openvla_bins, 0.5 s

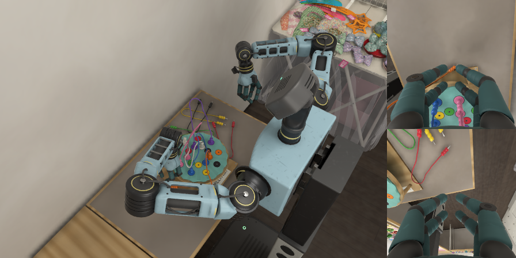R 248 -137 1543, 21 79 58, 78 -49 39, 14, tips 18 -15 131, 19 15 131, -19 15 131, -19 -15 131. L -100 180 1389, -9 68 73, -69 -57 44, 14, tips 19 15 131, 19 -15 131, -19 -15 131, -19 15 131. Base. Camera 1360, 0 -61 -79

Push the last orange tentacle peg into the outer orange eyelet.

128 128 128 128 128 128 33 128 128 128 128 128 128 128 128 128 128 128 128 132 148 125 154 140 135 32 128 128 128 128 128 128 128 128 128 128 128 128 128 128 128
